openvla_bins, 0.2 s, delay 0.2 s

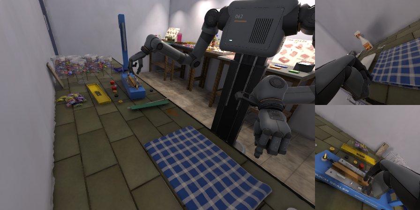R -146 -218 944, -11 87 48, -96 4 -29, 13, tips 17 32 124, 25 61 125, 6 62 124, -13 40 67. L 304 144 422, -14 97 19, 29 -14 95, 0, tips 24 -44 81, 24 -47 124, 6 -44 75, -13 -41 67. Base. Camera 395, 4 -86 -50

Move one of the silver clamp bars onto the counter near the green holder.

127 130 129 128 128 128 34 128 128 128 128 128 128 128 128 128 128 128 128 128 128 128 128 128 128 0 128 128 128 128 128 128 128 128 128 128 128 128 128 128 128
